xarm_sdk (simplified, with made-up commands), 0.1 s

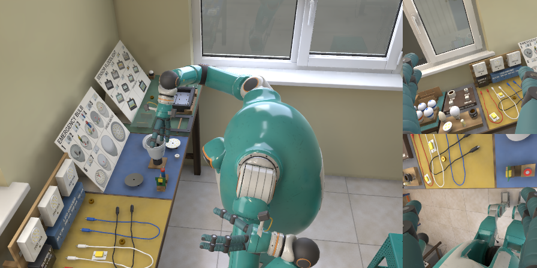R 382 -73 270, 13 49 -86, -7 -86 -50, 126, tips 0 -75 146, 12 74 147, -12 74 147. L 112 422 418, 98 -13 12, -9 -94 -33, 126, tips 0 75 145, 12 -74 147, -12 -74 147. Base. Camera 25 1084 1244, 13 -77 -62, -99 -15 -2
right.set_servo_cartesian([382.1, -73.3, 270.4, -149.8, -4.6, -7.6])
right.set_gripper_position(850)
right.move_thumb(0.0, -74.9, 145.6)
right.move_index(11.5, 73.7, 146.7)
right.move_middle(-11.5, 73.7, 146.7)
left.set_servo_cartesian([112.2, 422.4, 418.1, -70.1, -69.6, -116.5])
left.set_gripper_position(850)
left.move_thumb(0.0, 75.1, 145.4)
left.move_index(11.5, -74.1, 146.5)
left.move_middle(-11.5, -74.1, 146.5)
base.move(0.0, 0.0, 0.0)

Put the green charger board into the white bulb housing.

right.set_servo_cartesian([406.0, -122.8, 253.8, -161.2, -13.4, -5.3])
right.move_index(11.5, 73.6, 146.8)
right.move_middle(-11.5, 73.6, 146.8)
left.set_servo_cartesian([111.9, 422.4, 418.4, -69.9, -69.5, -116.6])
